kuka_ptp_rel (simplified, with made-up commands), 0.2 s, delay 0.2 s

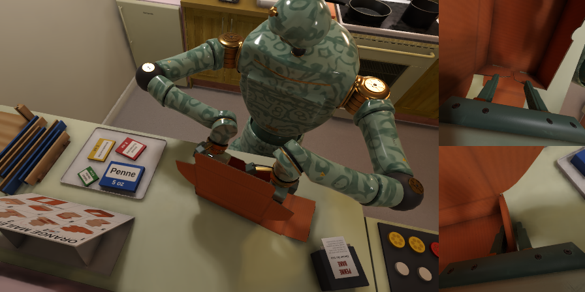R joints 114 34 -101 125 83 -104 127, 570 -116 23, 58 -4 -82, 1 -100 6, 20. L joints 106 30 -73 107 138 -132 39, 534 108 79, -1 0 -100, -100 -8 1, 54. Torso joints 98. Base. Camera 852 74 711, -52 -25 -82, -48 88 4

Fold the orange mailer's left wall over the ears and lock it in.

R: PTP_REL {A1 0.27, A2 0.01, A3 0.11, A4 -0.04, A5 0.39, A6 -0.10, A7 -0.29}
L: PTP_REL {A1 1.53, A2 1.98, A3 -0.30, A4 0.43, A5 1.49, A6 0.70, A7 6.60}
L: GRIP(55.0)
SET_torso({t1 -1.1})
